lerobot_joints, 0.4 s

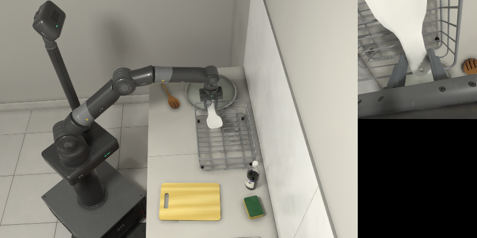R joints -62 47 -13 55 9 78 91, 465 607 152, 1 0 -100, -65 -76 0, 41. Camera 1271 -372 1630, -46 43 -78, 73 68 -6
{"j1.pos": -61.5, "j2.pos": 47.2, "j3.pos": -12.8, "j4.pos": 55.0, "j5.pos": 9.3, "j6.pos": 78.5, "j7.pos": 91.4, "grip.pos": 37}

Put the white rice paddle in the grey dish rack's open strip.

{"j1.pos": -61.6, "j2.pos": 49.8, "j3.pos": -12.4, "j4.pos": 60.8, "j5.pos": 9.9, "j6.pos": 69.8, "j7.pos": 91.9, "grip.pos": 28}
